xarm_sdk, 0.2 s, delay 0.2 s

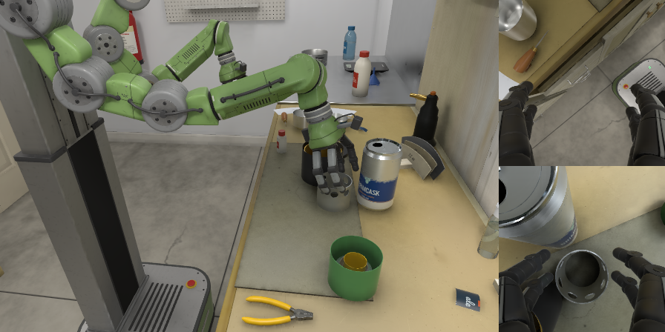R 688 -127 83, 37 -15 -92, -37 -93 0, 83, tips 18 -50 147, 18 50 147, -18 51 146, -18 -51 146. L 368 336 88, 31 -12 -94, -67 -73 -12, 126, tips 18 74 147, 18 -74 147, -18 -74 147, -18 74 147. Base. Camera 608 -850 531, -16 85 -50, 99 16 -4
right.set_servo_cartesian([687.9, -127.1, 82.5, -179.8, -23.7, -22.0])
right.set_gripper_position(562)
right.move_thumb(18.4, -49.5, 146.6)
right.move_index(18.4, 49.8, 146.7)
right.move_middle(-18.4, 50.6, 146.5)
right.move_ring(-18.4, -50.8, 146.5)
left.set_servo_cartesian([368.5, 336.4, 87.6, -172.5, -17.9, -44.6])
left.set_gripper_position(850)
left.move_thumb(18.4, 74.0, 146.6)
left.move_index(18.4, -74.1, 146.5)
left.move_middle(-18.4, -74.1, 146.5)
left.move_ring(-18.4, 74.1, 146.5)
base.move(0.0, 0.0, 0.0)

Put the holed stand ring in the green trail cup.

right.set_servo_cartesian([687.9, -126.8, 79.1, -179.7, -23.8, -22.1])
right.set_gripper_position(504)
right.move_thumb(18.4, -46.0, 146.6)
right.move_index(18.4, 43.9, 146.7)
right.move_middle(-18.4, 44.5, 146.5)
right.move_ring(-18.4, -44.1, 146.5)
left.set_servo_cartesian([368.7, 336.5, 87.4, -172.5, -17.9, -44.6])
base.move(-0.1, 0.1, 0.0)
